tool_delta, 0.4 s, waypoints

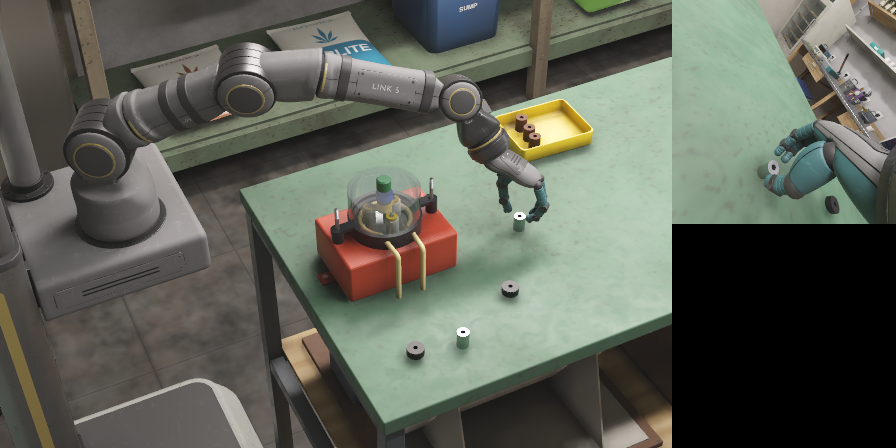R 234 1135 1345, -1 100 0, 88 1 -48, 25, tips 12 20 104, 20 58 105, 6 58 105. Base. Camera 1173, -3 65 76, 100 5 0

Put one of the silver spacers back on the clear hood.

R500500522499500500499t500499500i500500500m500500500 B500500500
